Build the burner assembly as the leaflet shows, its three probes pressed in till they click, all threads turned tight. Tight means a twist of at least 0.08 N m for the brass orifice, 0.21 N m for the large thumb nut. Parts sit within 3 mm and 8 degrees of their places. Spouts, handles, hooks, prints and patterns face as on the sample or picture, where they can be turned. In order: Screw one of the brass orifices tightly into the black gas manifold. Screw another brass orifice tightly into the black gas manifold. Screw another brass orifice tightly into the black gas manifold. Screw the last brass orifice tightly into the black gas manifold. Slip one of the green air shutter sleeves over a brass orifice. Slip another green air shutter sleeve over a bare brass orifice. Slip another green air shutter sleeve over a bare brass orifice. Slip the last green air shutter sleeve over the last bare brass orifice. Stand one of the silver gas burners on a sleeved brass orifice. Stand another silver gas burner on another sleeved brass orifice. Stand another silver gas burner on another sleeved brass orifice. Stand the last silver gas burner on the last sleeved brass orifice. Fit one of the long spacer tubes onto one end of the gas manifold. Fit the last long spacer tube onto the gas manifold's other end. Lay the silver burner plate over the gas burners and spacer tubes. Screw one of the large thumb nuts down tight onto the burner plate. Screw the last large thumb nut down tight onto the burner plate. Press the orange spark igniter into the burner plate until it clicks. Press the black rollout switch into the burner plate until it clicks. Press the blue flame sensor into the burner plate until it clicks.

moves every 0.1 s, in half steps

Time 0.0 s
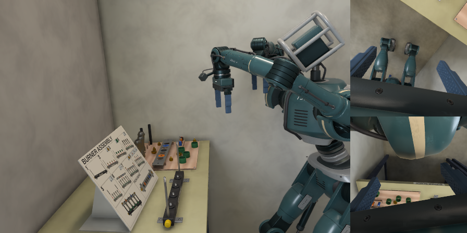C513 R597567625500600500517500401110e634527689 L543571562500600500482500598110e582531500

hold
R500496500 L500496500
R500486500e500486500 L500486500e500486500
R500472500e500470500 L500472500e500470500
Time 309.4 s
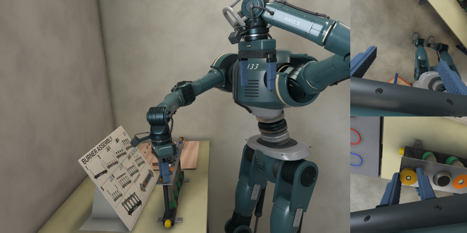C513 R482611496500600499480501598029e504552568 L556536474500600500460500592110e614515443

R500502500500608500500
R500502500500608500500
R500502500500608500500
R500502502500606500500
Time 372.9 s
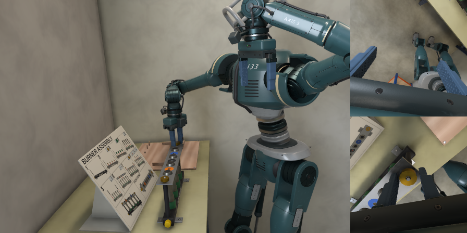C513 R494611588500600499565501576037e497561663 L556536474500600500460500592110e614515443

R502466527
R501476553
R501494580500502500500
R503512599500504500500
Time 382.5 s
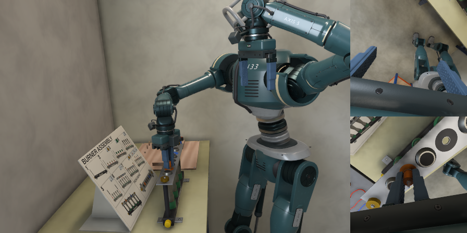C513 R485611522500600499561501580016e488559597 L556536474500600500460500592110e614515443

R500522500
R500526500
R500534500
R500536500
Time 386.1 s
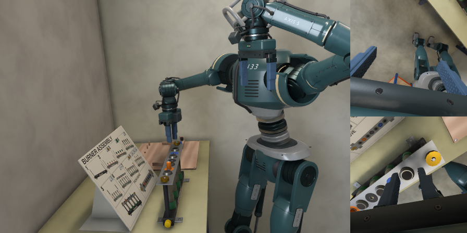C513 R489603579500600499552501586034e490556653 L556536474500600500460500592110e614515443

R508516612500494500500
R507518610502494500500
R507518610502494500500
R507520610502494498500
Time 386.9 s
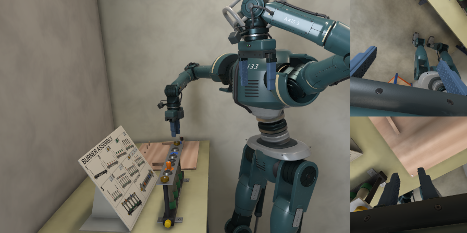C513 R493612626499600500544501590034e525541692 L556536474500600500460500592110e614515443

R507526610500494500500
R507526608500494500500e581452524
R509526608500494500500e571462513
R510526606500494500500e560466507
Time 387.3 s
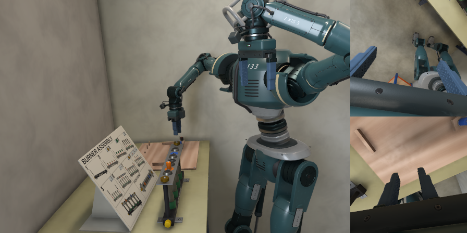C513 R495618649499600499540501592034e542530697 L556536474500600500460500592110e614515443

R509526608502494500500e551468503
R507526608502494500500e541474501
R508526606500494500500e534484501
R510526606500494500500e525488499
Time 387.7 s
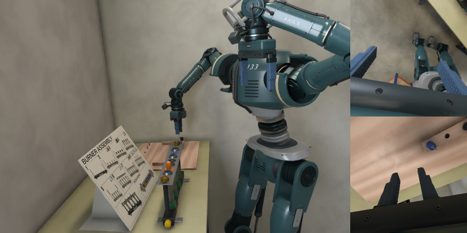C513 R496623672499600500536501593034e552525697 L556536474500600500461500592110e614515443

R510526606500494500500e516492499
R510526606500494498500e508498500
R506524606500494500500e506504501
R507524600502494500500e502512502
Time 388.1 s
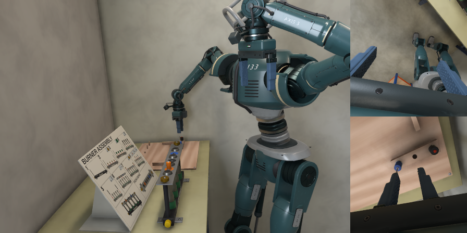C513 R498629695499600499532501595034e554524698 L556536474500600500460500592110e614515443

R506524587502494500500
R504526556
R503526525500498500500
R499516506
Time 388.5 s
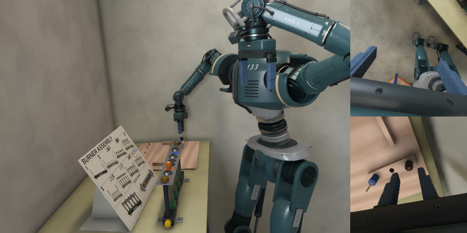C513 R499634708499600500530501595034e553527698 L556536474500600500460500592110e614515443

hold
R500500500
hold
R500502500
R500510500
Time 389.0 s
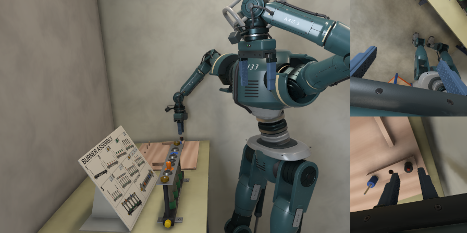C513 R499635708499600500530500595034e552528698 L556536474500600500460500592110e614515443

R500522500
R500534500
R500542500
R500536500
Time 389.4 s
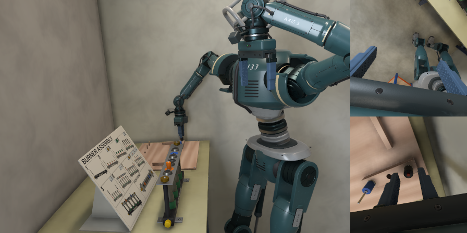C513 R499642708499600500530500595034e548531698 L556536474500600500460500592110e614515443

R500524498
R502514500
R500508500
hold
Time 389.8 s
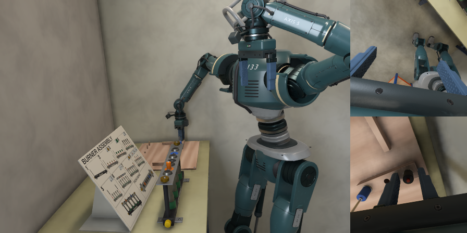C513 R499646708499600500530500595034e545532698 L556536474500600500460500592110e614515443

hold
R500500500500500500466
hold
hold
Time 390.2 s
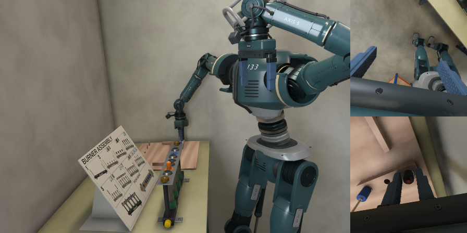C513 R499646708499600500530500595021e545532698 L556536474500600500460500592110e614515443

hold
hold
hold
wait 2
R500484500
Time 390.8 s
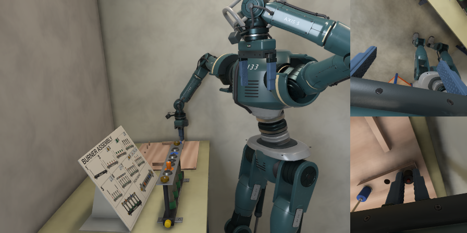C513 R499645708499600500530500595017e545532698 L556536474500600500460500592110e614515443

R501464496
R501440478e540474503
R497424456e549466500
R494428431e535468497
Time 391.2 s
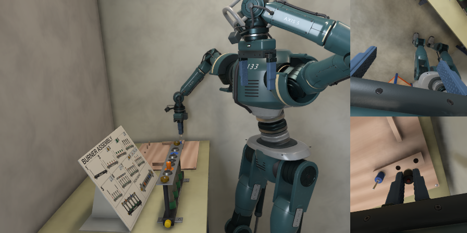C513 R499632702498600500530500595017e553527698 L556536474500600500460500592110e614515443

R494444413e519474496
R493456400e507486497
R491462398
R492466396
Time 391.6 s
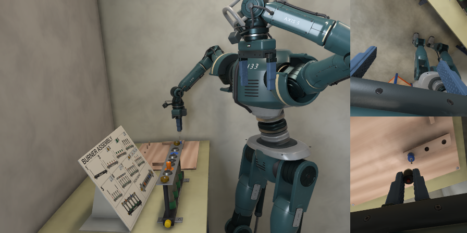C513 R497622680499600500530500596017e555523697 L556536474500600500460500592110e614515443

R492470394
R493472392
R492474394
R492474394500500500500
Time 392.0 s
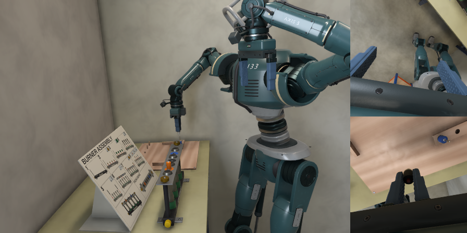C513 R496616657499600500529500596017e549525697 L556536474500600500460500592110e614515443

R491474392
R491474392
R491474392
R493474392
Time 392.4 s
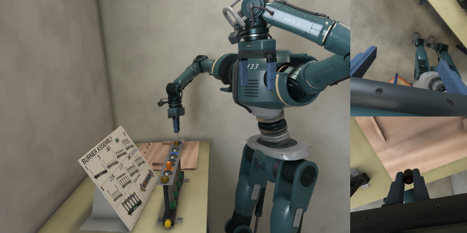C513 R494611634499600500529500596017e535534695 L556536474500600500460500592110e614515443

R493474392
R493472392
R493472392
R493474392e402548425
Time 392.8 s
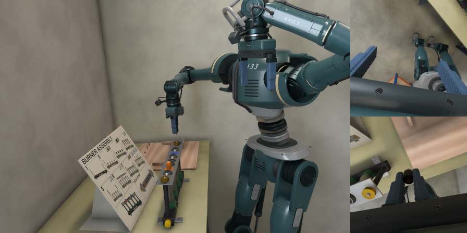C513 R493605611500600500529500596017e515547685 L556536474500600500460500592110e614515443

R493476392
R493478392
R493482390
R493488390
